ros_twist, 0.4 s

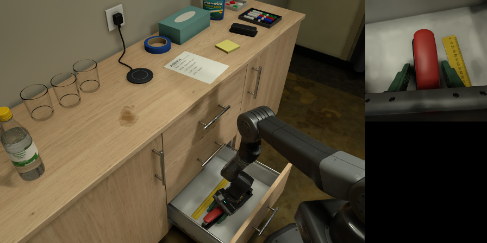R 329 -401 133, 50 13 -86, 54 -82 19, 57. Camera 539 345 1394, -7 -74 -67, -100 10 -1

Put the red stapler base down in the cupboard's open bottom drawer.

twist: {linear: {x: -0.004, y: 0.007, z: 0.048}, angular: {x: 0.00, y: 0.00, z: 0.00}}
gripper: {position: 0.057}
